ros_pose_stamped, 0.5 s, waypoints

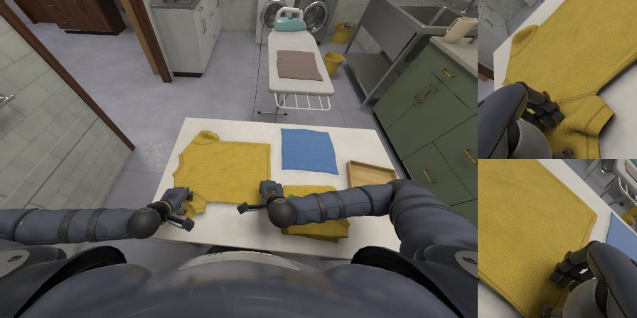R 335 -97 16, 3 0 -100, 100 -1 3, 30, tips 15 24 124, 21 70 125, 4 69 125, -13 70 122, -28 71 110. L 304 201 20, 2 0 -100, -98 18 -2, 35, tips 15 -22 124, 21 -72 126, 4 -72 125, -13 -72 122, -28 -74 109. Base. Head 0 57. Camera 119 1 632, 54 0 -84, 0 -100 0
right_pose: {position: {x: 0.3348, y: -0.0967, z: 0.0162}, orientation: {x: 0.709, y: 0.705, z: 0.009, w: 0.009}}
right_gripper: {position: 0.0303}
right_thumb: {thumb_x: 0.0150, thumb_y: 0.0241, thumb_z: 0.1240}
right_index: {index_x: 0.0212, index_y: 0.0696, index_z: 0.1255}
right_middle: {middle_x: 0.0040, middle_y: 0.0691, middle_z: 0.1254}
right_ring: {ring_x: -0.0128, ring_y: 0.0700, ring_z: 0.1217}
right_little: {little_x: -0.0278, little_y: 0.0714, little_z: 0.1097}
left_pose: {position: {x: 0.3035, y: 0.2009, z: 0.0199}, orientation: {x: -0.640, y: 0.769, z: -0.007, w: 0.006}}
left_gripper: {position: 0.0355}
left_thumb: {thumb_x: 0.0147, thumb_y: -0.0216, thumb_z: 0.1240}
left_index: {index_x: 0.0211, index_y: -0.0721, index_z: 0.1255}
left_middle: {middle_x: 0.0039, middle_y: -0.0721, middle_z: 0.1253}
left_ring: {ring_x: -0.0130, ring_y: -0.0725, ring_z: 0.1219}
left_little: {little_x: -0.0276, little_y: -0.0743, little_z: 0.1094}
base: {forward: 0.0000, left: 0.0000, turn_left: 0.000}
head: {pan: 0.001, tilt: 0.999}

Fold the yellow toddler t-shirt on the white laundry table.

right_pose: {position: {x: 0.3345, y: -0.0978, z: 0.0130}, orientation: {x: 0.709, y: 0.705, z: 0.009, w: 0.010}}
right_gripper: {position: 0.0324}
right_thumb: {thumb_x: 0.0141, thumb_y: 0.0222, thumb_z: 0.1243}
right_middle: {middle_x: 0.0040, middle_y: 0.0699, middle_z: 0.1252}
right_ring: {ring_x: -0.0127, ring_y: 0.0701, ring_z: 0.1217}
right_little: {little_x: -0.0278, little_y: 0.0716, little_z: 0.1097}
left_pose: {position: {x: 0.3041, y: 0.2008, z: 0.0139}, orientation: {x: -0.640, y: 0.768, z: -0.009, w: 0.010}}
left_thumb: {thumb_x: 0.0148, thumb_y: -0.0214, thumb_z: 0.1240}
left_middle: {middle_x: 0.0040, middle_y: -0.0722, middle_z: 0.1253}
left_little: {little_x: -0.0275, little_y: -0.0745, little_z: 0.1094}
head: {pan: -0.002, tilt: 0.999}
